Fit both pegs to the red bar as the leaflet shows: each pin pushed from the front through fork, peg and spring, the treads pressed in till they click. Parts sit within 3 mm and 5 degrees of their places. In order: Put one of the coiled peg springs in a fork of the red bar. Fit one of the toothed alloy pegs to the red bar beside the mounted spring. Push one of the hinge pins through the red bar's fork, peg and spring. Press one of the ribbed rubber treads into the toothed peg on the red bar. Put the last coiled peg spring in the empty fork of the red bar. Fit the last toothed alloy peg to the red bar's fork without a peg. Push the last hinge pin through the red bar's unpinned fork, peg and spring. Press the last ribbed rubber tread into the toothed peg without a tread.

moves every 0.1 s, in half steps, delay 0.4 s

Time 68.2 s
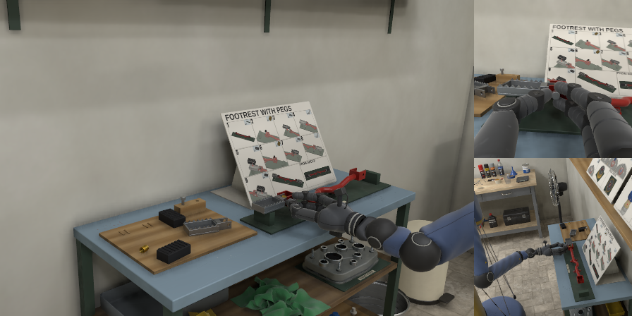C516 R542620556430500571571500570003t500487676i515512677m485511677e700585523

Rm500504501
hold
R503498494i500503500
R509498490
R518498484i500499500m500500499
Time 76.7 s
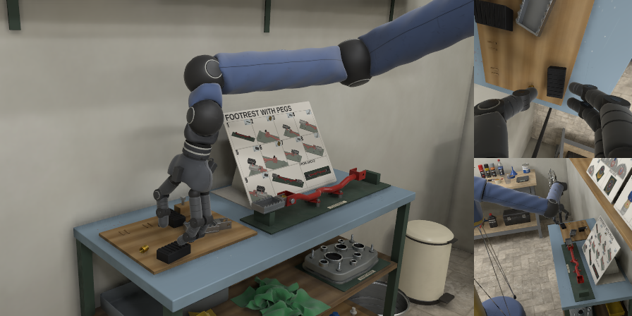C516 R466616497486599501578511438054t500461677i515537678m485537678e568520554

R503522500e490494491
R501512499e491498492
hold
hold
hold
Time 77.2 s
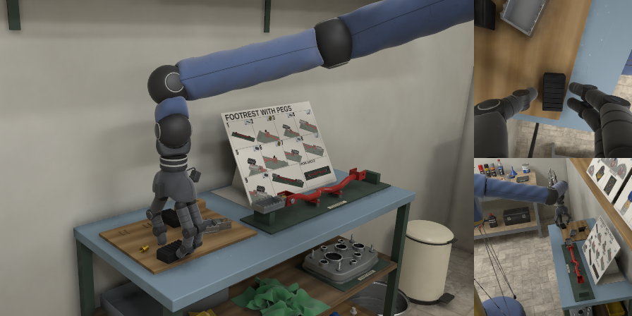C516 R466625498500600500578500437054t500461677i515537678m485537678e558511547

R501494496t500504500i500495500m500496500
R501494496501500499500t500512500i500488500m500488500e488486492
Rt500512500i500488500
Rt500503499i500498499m500498499
Rt500504498i500497498m500497499
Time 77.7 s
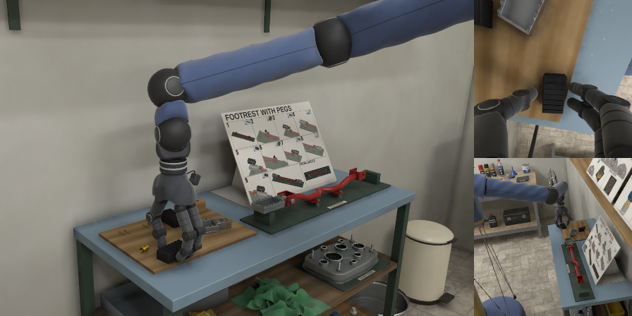C516 R466625498500600500578500437054t500461677i515537678m485537678e557511547

Rt500509497i500493498m500494498
Rt500511497i500492498m500492498
Rt500511497i500491498m500492498
R501492496
R503476497i500491498m500491498e492476503
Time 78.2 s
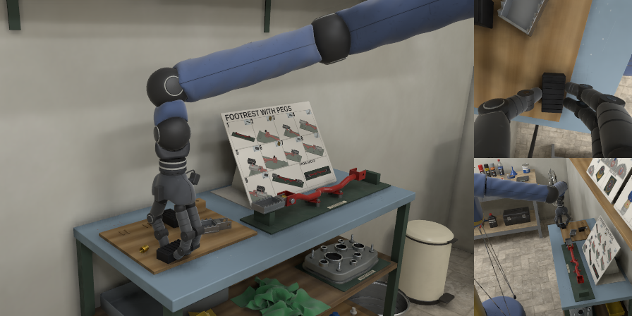C516 R466625498500600501578500437036t500470676i515529678m485529678e556509546

R503456500e491448516
R509432508500500508500e502424542
R519418515501500517500e526418570
R534422525504502528500e556440590
R542434531507504536500e582468600
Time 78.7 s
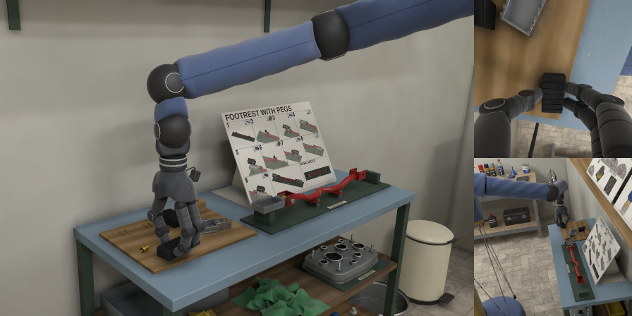C516 R466620498500600501578500437035t500471676i515528678m485528677e555503549

R550442537508504542500e594468599
R559450546508504548500e606460600
R569460555510504545500e618474597
R585470567511506535500e626498585
R591480578509508519500e621496575
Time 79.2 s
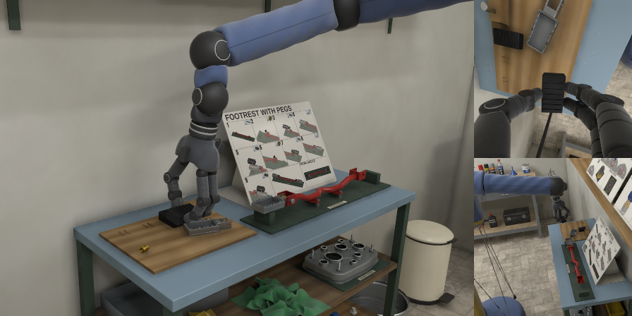C516 R474601506471596506573526436035t500471676i515528678m485528678e572487573

R591492584504508501500e602484558
R586502584498508482500
R574508576491506462500
R567514569488506451500
R562520565483506447500e499468504
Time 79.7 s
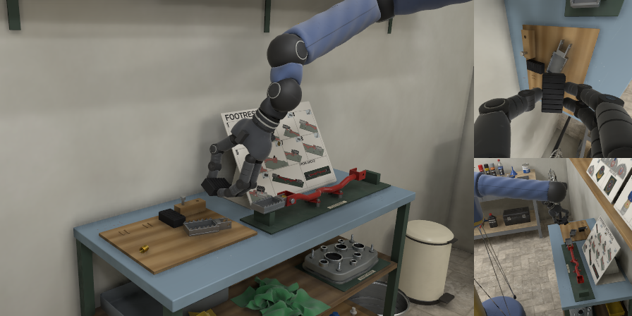C516 R496594526449585517559548436035t500471676i515528678m485528678e602481595

R559526560481504450500e492468500
R553528554484504461500e497488500
R543528542489504474500e504506501
R528528526494502486500e503514500
R515522511498500493500
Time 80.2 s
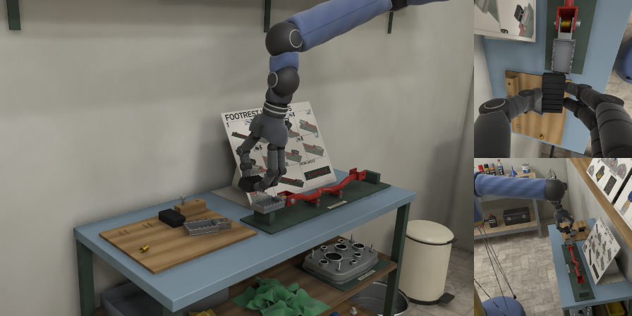C516 R516600546487599506569514429035t500471676i515528678m485528678e608473599

R506508503
hold
hold
hold
R501500499500502500500
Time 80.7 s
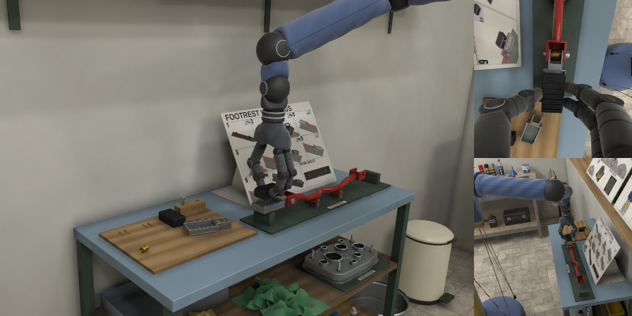C516 R523607553500600500569500427035t500471676i515528678m485528678e609475599

R501504496
R500506494499504499500
R500506494
R501506496
R503508497
